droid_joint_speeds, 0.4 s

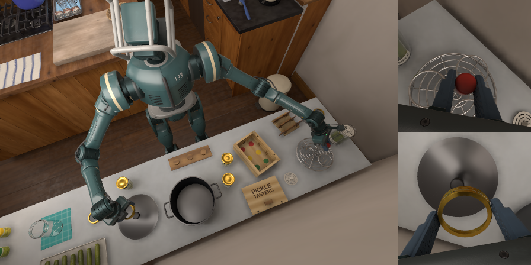R joints 44 48 -32 85 -122 106 162, 495 -378 200, -1 0 -100, -59 81 0, 72. L joints 32 49 -2 53 -145 52 11, 553 683 162, 55 37 -75, 57 -82 1, 25. Torso joints 485. Base. Camera 672 -7 1130, -42 9 -90, 35 94 -7

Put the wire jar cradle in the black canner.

[0.00, 0.00, 0.00, 0.00, 0.00, 0.00, 0.00, 0.45, 0.05, 0.23, 0.11, 0.50, 0.25, 0.54, -0.16, 0.88, 0.000, 0.000, 0.000, 0.000]
